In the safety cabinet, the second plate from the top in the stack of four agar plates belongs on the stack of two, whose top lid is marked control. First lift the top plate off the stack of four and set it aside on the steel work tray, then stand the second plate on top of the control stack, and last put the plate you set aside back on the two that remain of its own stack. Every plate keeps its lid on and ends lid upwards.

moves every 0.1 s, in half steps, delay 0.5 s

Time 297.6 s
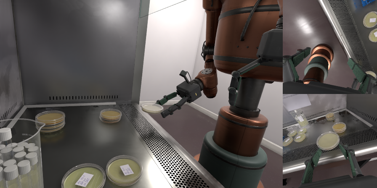C516 R521558406421554470464500593072e607492500 L577528337500600500408500539138e657441310

R425492514e445510502
R447494508
R464496505
R481498504
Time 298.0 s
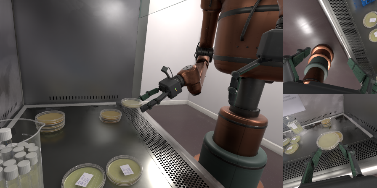C516 R500556409420553471466501594072e595496500 L577528337500600500408500539138e657441310

hold
hold
hold
hold
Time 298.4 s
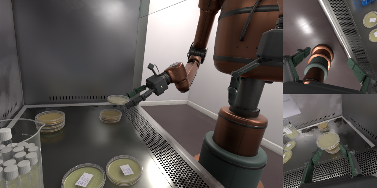C516 R488555411420553472467501594072e587498501 L577528337500600500408500539138e657441310

hold
R500512500
R500526500
R499542498500502500500
R499552498
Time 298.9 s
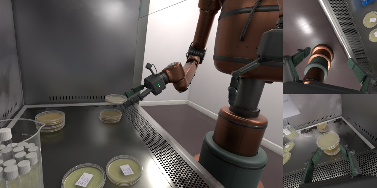C516 R487555412420553472467500594072e586498501 L577528337500600500408500539138e657441310

R497550499
R497542499502500499500e490508487
R497528499
R500518500
